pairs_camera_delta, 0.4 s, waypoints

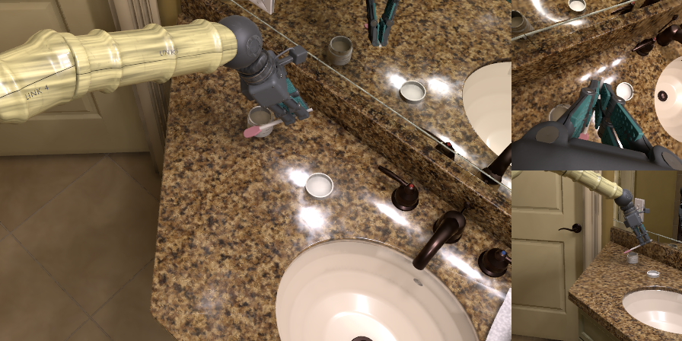R 74 -116 1140, 46 42 78, 8 86 -50, 6. Camera 1067, 1 -50 -87

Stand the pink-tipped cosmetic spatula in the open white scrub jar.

position x=+20 y=-41 z=-3 rotation rx=-0.6 ry=+20.7 rz=+4.4 grip=-2
